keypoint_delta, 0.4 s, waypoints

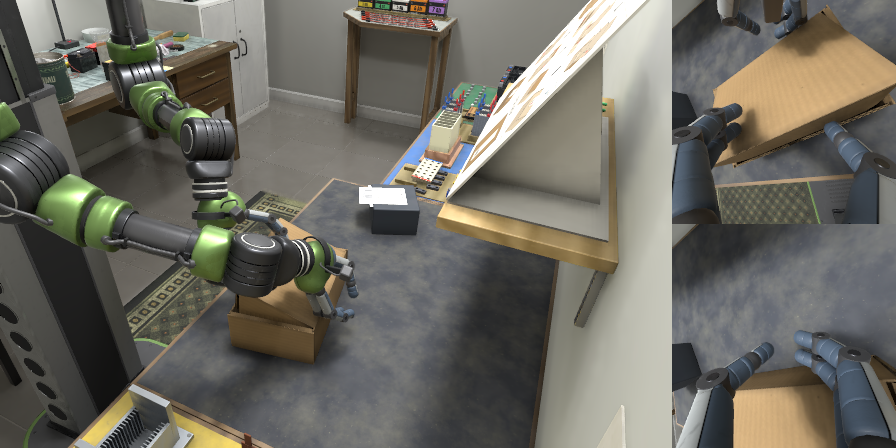R 35 606 641, 52 84 17, -40 41 -82, 22, tips 0 -20 145, 12 19 147, -12 19 147. L -124 567 708, 59 81 -6, -63 41 -66, 91, tips 0 54 145, 12 -53 147, -12 -55 147. Base. Camera 691, 1 57 82, 100 -3 0

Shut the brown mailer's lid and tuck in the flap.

R500500499502497505499501498t500500500i500500500m500500500 L487524511495497493497507483t500499500i500500500m500502500 B500500500
